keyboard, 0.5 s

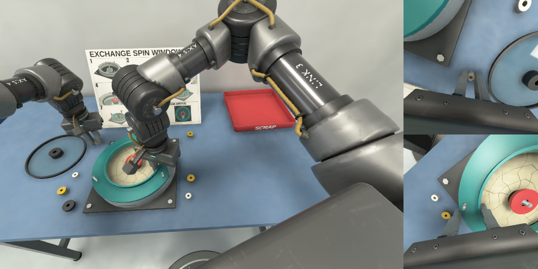R -117 467 272, 0 100 0, -96 0 29, 44. L -412 513 426, 0 100 0, -97 0 -25, 17. Base. Camera 526, 0 74 67, 100 0 0

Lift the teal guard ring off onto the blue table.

R> a1 x10 L> z12
